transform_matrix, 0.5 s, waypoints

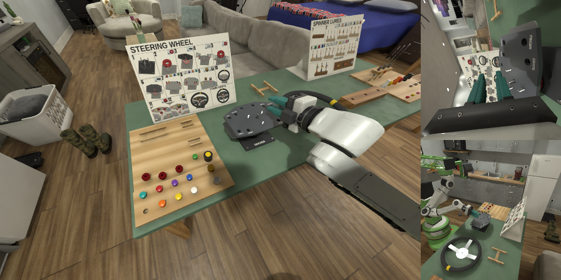R 792 -181 150, 95 1 -30, -30 0 -95, 24. Base. Camera 512 166 442, 58 -24 -78, -39 -92 0
matrix: 0.005 -0.303 0.953 0.792 -1.000 0.001 0.006 -0.181 -0.002 -0.953 -0.303 0.150; gripper: 0.024
base: 0.000 0.000 0.000

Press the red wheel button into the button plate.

matrix: 0.002 -0.716 0.698 0.831 -1.000 -0.001 0.001 -0.173 0.000 -0.698 -0.716 0.160
